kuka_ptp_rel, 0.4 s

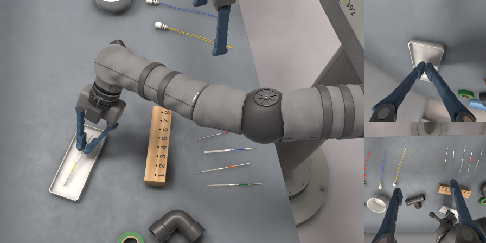R joints 94 37 -76 122 -124 128 -141, 400 -115 253, 0 0 -100, -2 100 0, 124. L joints 83 -9 -110 42 -141 86 -92, 734 11 35, 45 31 -83, -75 64 -17, 1. Camera 647 392 962, -16 -38 -91, -96 27 6

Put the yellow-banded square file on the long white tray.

L: PTP_REL {A1 -0.75, A2 -0.33, A3 -0.14, A4 -0.92, A5 -0.05, A6 -0.73, A7 0.16}
L: GRIP(0.0)
